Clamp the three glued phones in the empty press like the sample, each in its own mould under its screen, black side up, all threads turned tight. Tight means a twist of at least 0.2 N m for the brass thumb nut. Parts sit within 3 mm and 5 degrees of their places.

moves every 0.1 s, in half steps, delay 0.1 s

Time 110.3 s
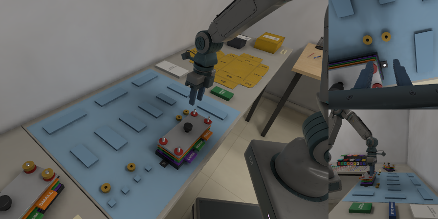C539 R537610405501600499572500570038e574493350

R489578518
R498564504
R500540500
R502516499
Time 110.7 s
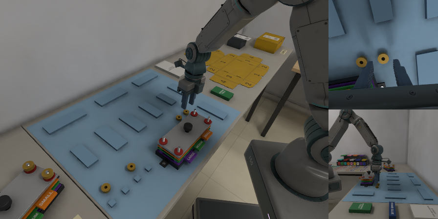C539 R534624411500600500572500569038e564501359

hold
hold
hold
R500518500500504500500
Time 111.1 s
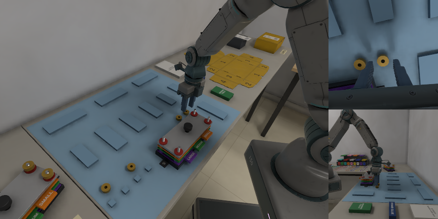C539 R534626411500600500572500569038e563502360

R500536500500510500500
R500538500
R500526500
R500512497
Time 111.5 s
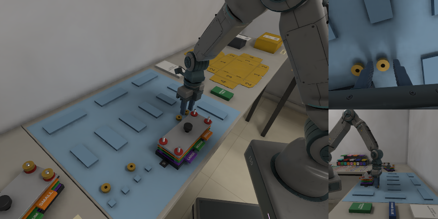C539 R534631411500600500575500566038e560504362

hold
hold
hold
R500500500500500500475
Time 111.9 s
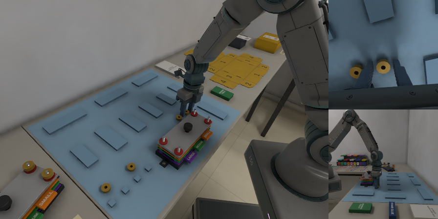C539 R534633411500600500575500566038e559505363

hold
hold
hold
R500494500
R500468500
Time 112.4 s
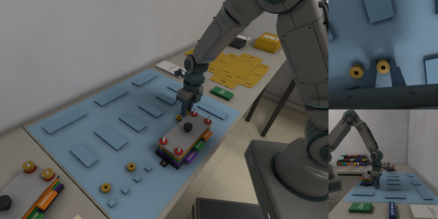C539 R534633411500600500575500566024e559505363

R500438500500498500500
R500410497500480500500
R502402493500458500500
R504422486500426500500
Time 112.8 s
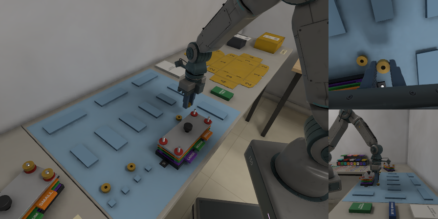C539 R534619411500600500569500573024e565500358

R505452478500402500500
R503476476500388500500
R505484478500386500500
R505490478500386500500
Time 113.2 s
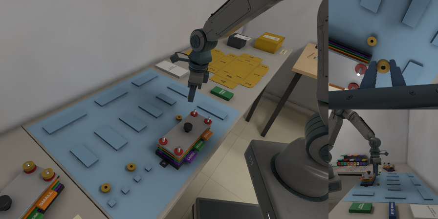C539 R535610406499600500507500600024e576493355

R505492478500386500500
R505496478500386500500
R505496478500386500500
R505498478500386500500
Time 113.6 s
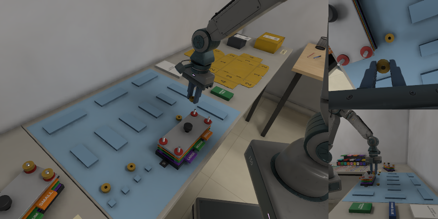C539 R536608402500600500432500574024e582491355

R503498476500386500500
R505498475500386500500
R506498476500386500500e513494491
R505498478501388502500
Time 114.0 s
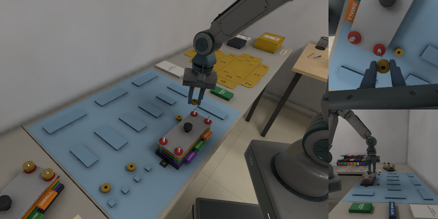C539 R537608396500600500400500492024e586490354

R503498479500392500500
R504498483500410500500
R502498487500434500500
R502500493500464500500
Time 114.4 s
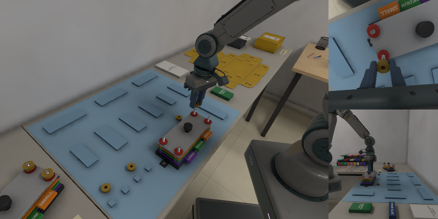C539 R538608393500600500425500434024e589489353

hold
R500500500
hold
R500500500
R500510500
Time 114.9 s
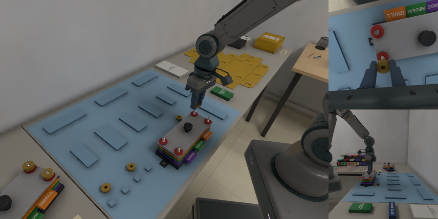C539 R538608392500600500429500430024e589489353

R501520502
R500524500
R500522500
R500520500
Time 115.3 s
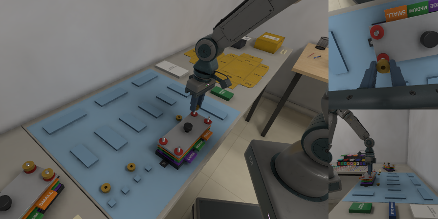C539 R538611392500600500429500430023e586490356

R500520500
R500514500
hold
hold
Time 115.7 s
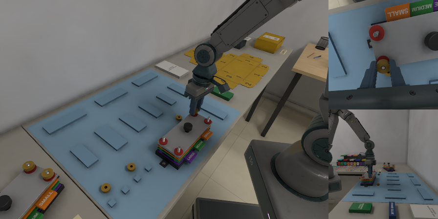C539 R538614393500600500429500430023e585491357

R500502500498548501500
R500502500498598501500
R500502500500626500500
R500500500500628500500
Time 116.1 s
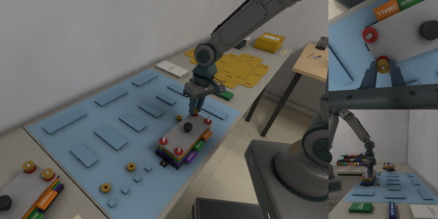C539 R538614393500600500410500456023e584491356

R500500500500628500500
R500500500500628500500
R500500500500628500500
R500500500500628500500
